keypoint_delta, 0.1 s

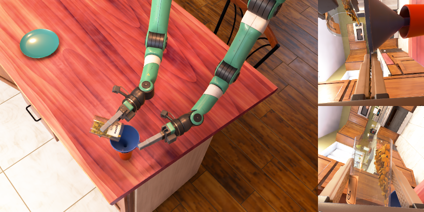R -138 1127 564, -64 -1 -77, -24 95 19, 68. L 5 1196 539, -86 0 -52, 0 100 0, 1. Base. Camera 1355, 5 86 51, 100 -6 0

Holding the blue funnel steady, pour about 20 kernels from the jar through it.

R496499501490518504510503496 L500500500500495500500504500 B500500500
